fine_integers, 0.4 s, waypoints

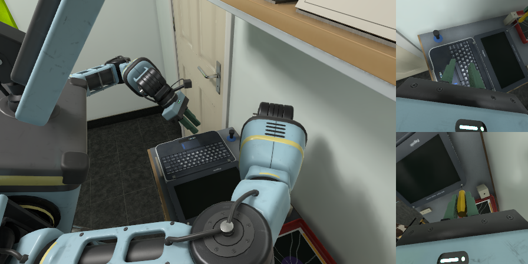R 578 -149 136, 0 0 -100, 98 -21 0, 19. L 486 127 146, 54 -33 -77, -52 -86 0, 31. Base. Camera 290 -484 663, 24 72 -65, 94 -35 -3
57803,-14886,13585,-24402,-19764,-93,1873,48627,12718,14590,26937,-7493,9684,3100,0,0,0

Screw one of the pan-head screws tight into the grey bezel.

58022,-14952,13481,-30559,-6674,-141,0,48664,12701,14624,26935,-7493,9681,3100,10,13,-2
